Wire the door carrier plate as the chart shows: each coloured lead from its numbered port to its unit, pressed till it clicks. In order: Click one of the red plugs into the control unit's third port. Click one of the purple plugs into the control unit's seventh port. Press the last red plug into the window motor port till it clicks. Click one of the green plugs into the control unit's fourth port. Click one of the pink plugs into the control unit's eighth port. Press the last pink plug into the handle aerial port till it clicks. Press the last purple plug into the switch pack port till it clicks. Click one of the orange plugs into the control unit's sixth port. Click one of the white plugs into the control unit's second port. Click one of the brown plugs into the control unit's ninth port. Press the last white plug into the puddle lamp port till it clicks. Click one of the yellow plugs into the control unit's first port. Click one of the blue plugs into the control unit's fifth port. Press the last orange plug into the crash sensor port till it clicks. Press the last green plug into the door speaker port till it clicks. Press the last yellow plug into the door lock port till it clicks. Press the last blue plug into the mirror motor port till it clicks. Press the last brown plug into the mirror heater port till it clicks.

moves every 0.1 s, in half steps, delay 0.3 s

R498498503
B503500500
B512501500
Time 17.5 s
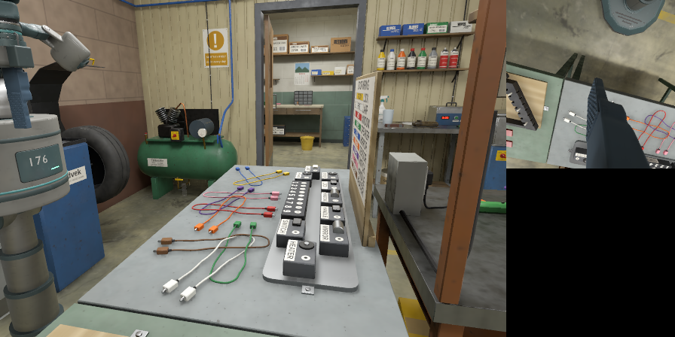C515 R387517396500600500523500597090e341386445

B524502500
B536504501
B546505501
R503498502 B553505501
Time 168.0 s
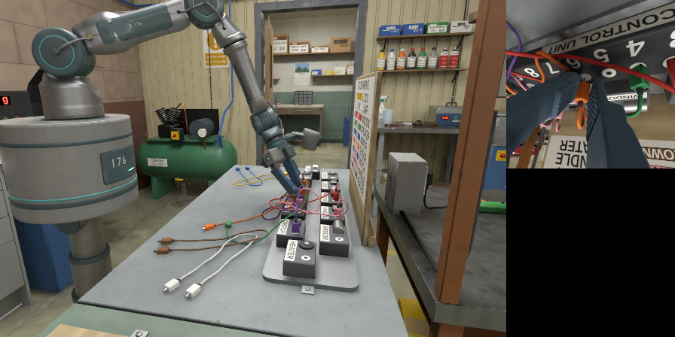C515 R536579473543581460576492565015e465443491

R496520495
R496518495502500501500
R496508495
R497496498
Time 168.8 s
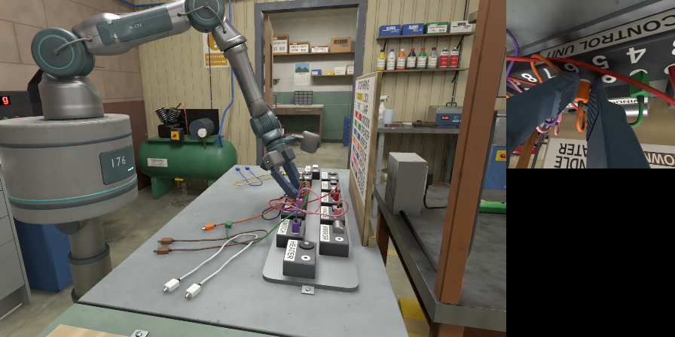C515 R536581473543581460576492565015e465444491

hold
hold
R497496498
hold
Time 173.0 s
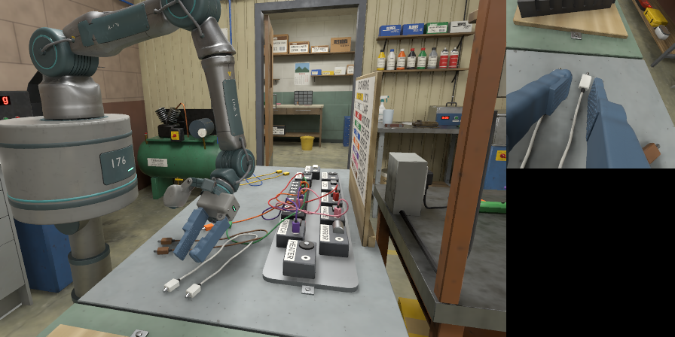C515 R461582387459557429413500550025e464454441

hold
R499498502
R498498503
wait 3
R491506491500502500500
R485516479500504500500
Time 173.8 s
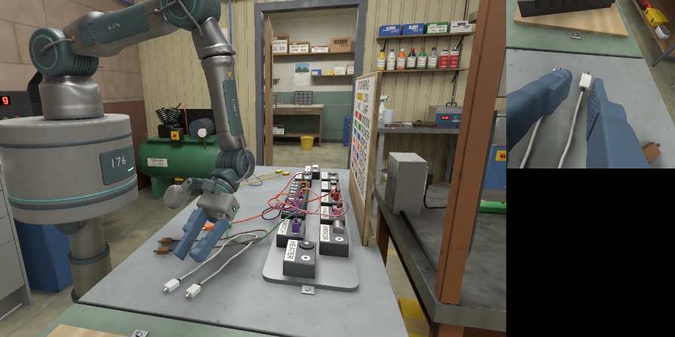C515 R461582387459558429413500550025e465454441

R478522472500506500500
R478524472500506500500
R481522479
R487518488
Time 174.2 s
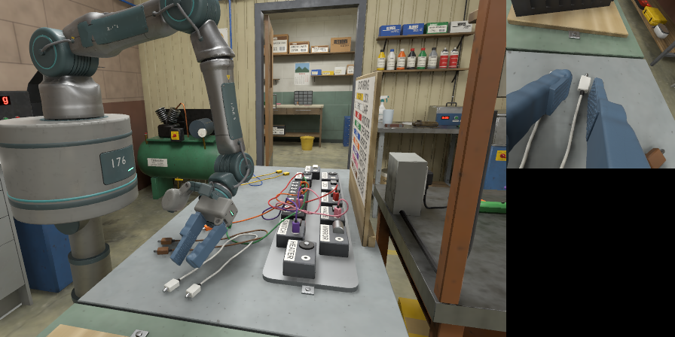C515 R459585383457557430415500552025e464457438

R492514497
R491516496
R492520494
R491516491
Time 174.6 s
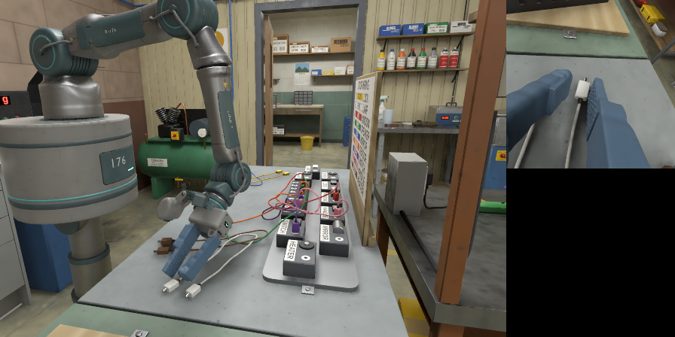C515 R457588381456557431416500554025e463460435

R496502499
hold
hold
R496500499500500500475
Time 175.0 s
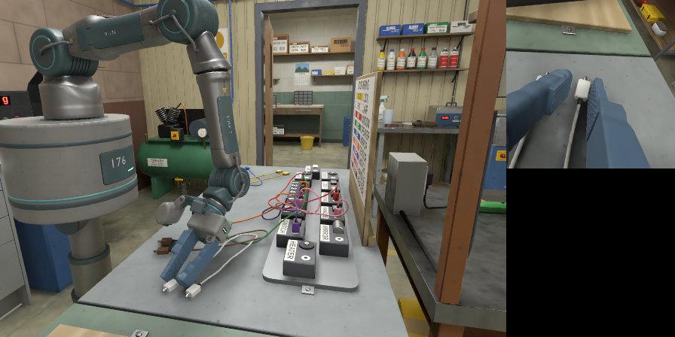C515 R456591380456557431416500554025e463462434

hold
hold
hold
hold
hold
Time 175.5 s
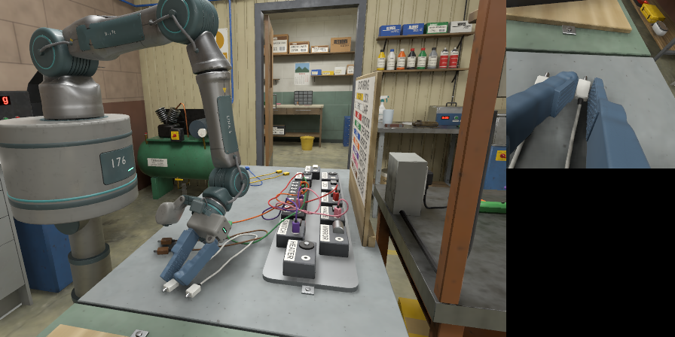C515 R456591380456557431416500554015e463462434

R498490503
R500474507500500497500
R504450525498502493500
R509434546497504488500
R513424571494506478500
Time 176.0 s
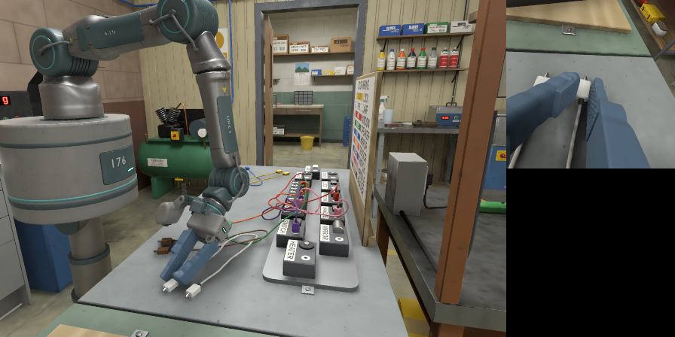C515 R456590380456557431416500554015e463460434

R514420592491508471500
R520422609492508467500
R525430615493510462500
R529440620495508459500
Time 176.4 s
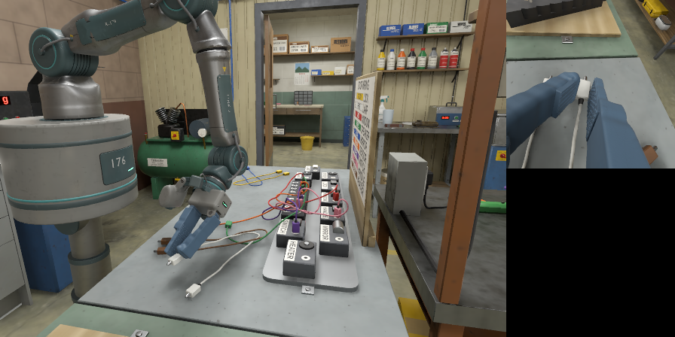C515 R458577391462560430418513556015e463443446

R535450622498506459500
R537458626499506457500
R541464627502508457500
R543466628506508455500
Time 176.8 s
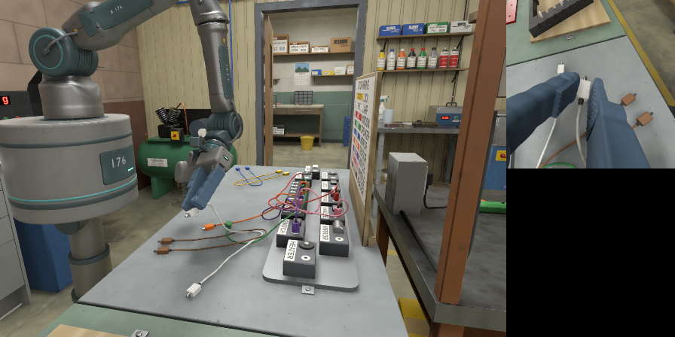C515 R464563415476565428428538558015e459427467

R546466627510510453500
R552470625513510452500
R563474620517512453500
R576480617519514454500
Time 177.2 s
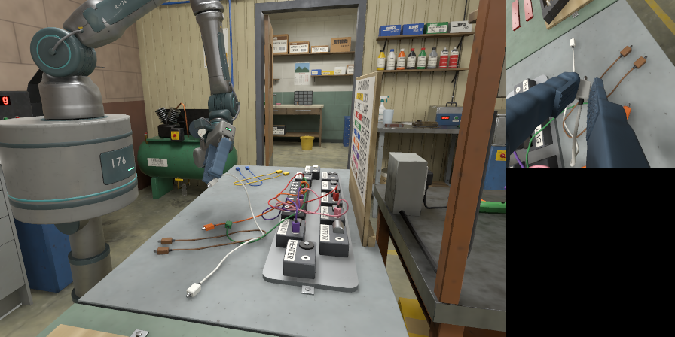C515 R473556442495571430447557562015e452417487

R584484613521516454500
R586486612523518455500
R588484611527518456500
R588484611529520457500
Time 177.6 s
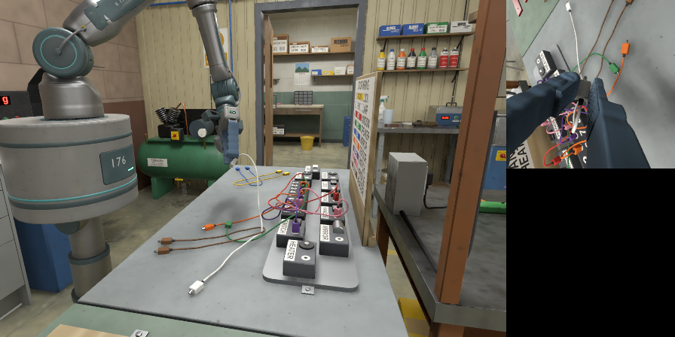C515 R487551467513577438475563573015e445413499

R589486609529522460500
R591496599531524461500
R593508583533530462500
R594530554536538464500
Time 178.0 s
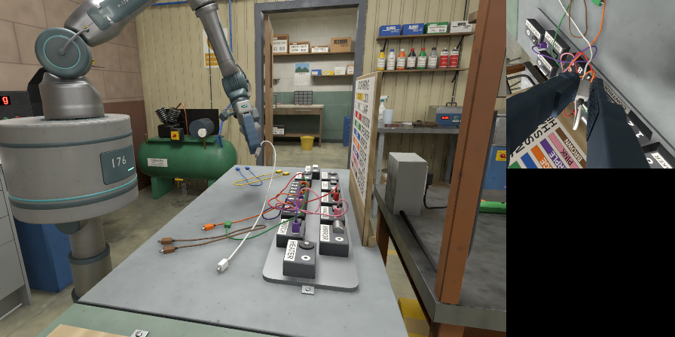C515 R505548491529581449505552585015e443414506

R595548530538546465500
R591564507535548469500
R584572500532544474500
R566572498525534479500
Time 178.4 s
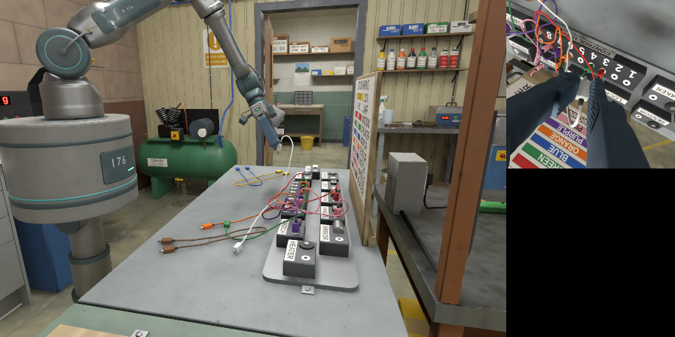C515 R525552506539583459538526589015e450424509

R546562501516522485500
R524544505509510491500
R509528504504502495500
R502514501
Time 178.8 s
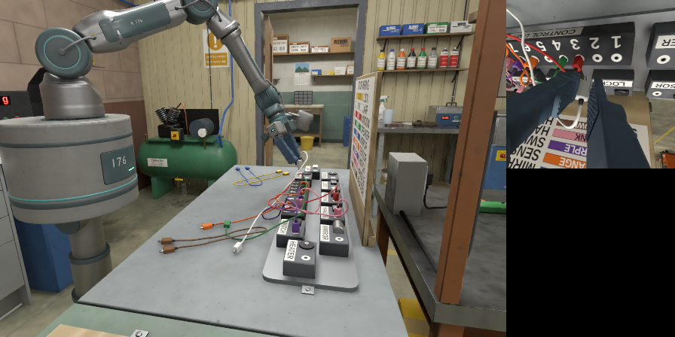C515 R541567507541584464565500576015e459441508

hold
hold
hold
hold
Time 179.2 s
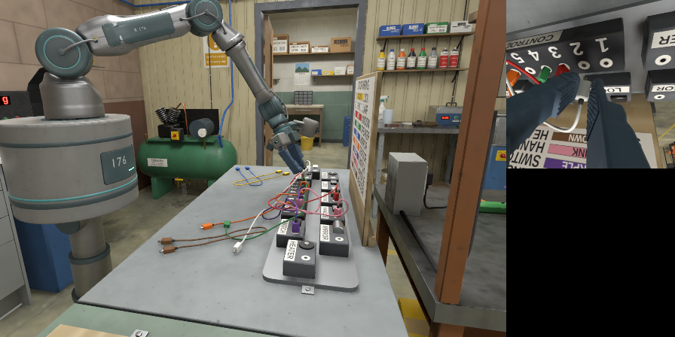C515 R544573508543584466567496574015e460445508

hold
R496496495
hold
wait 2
R497498498
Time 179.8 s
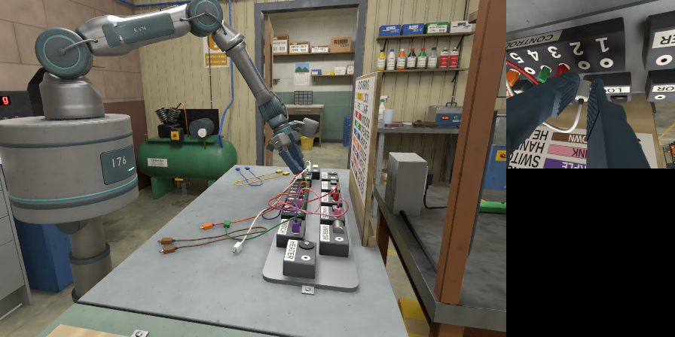C515 R544573507543584466567496574015e460445508

R495506494
R493516492
R495520494
R495518496
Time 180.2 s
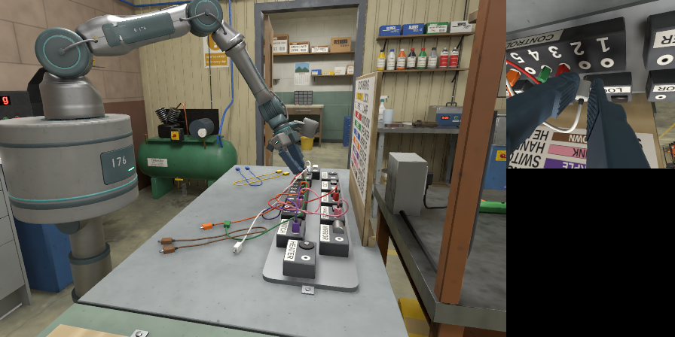C515 R544573507543584465567497574015e460445508

R497516498
R497514498
R497516498
R496522495
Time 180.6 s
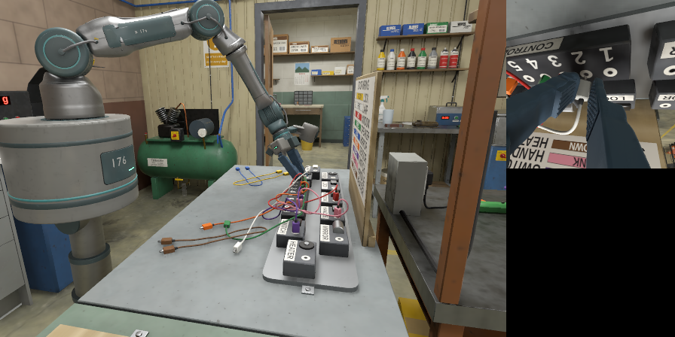C515 R543578506543584465567497574015e461449508

R496524495
R498526493
R496520492
R498518493
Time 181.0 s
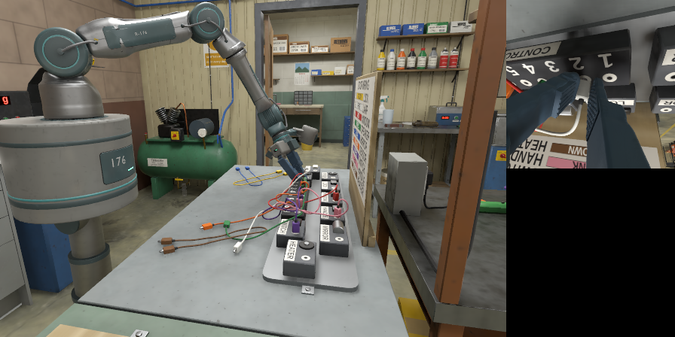C515 R543580507543583465567496574015e462451509

R496508495
R497498498
R497494498
hold
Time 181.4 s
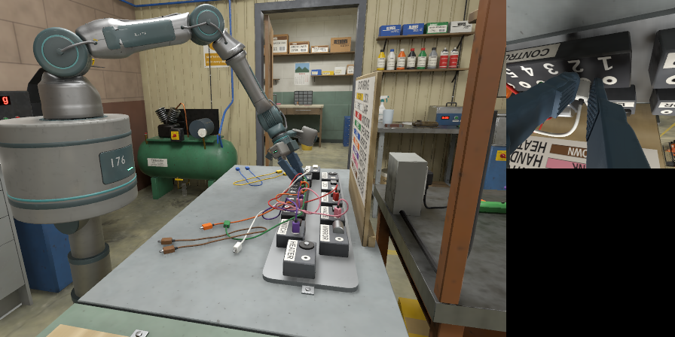C515 R543580507544583465567496574015e462452509

hold
R497494498500500500510
R497494498500500500506
hold
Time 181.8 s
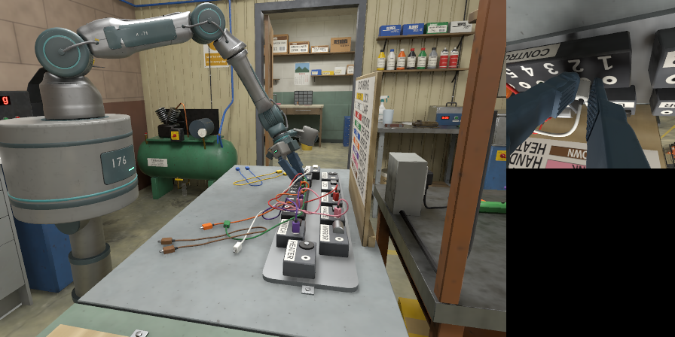C515 R543580507543584466567496574015e462451508

R495496496
R494494498
R492488501
R485472507
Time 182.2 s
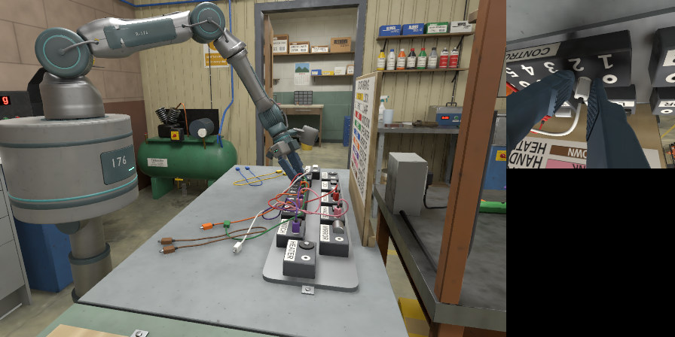C515 R543580506543584466567496574021e462450508

R476450512499498502500
R465428507491492506500
R458408494482484514500
R448404469474478523503
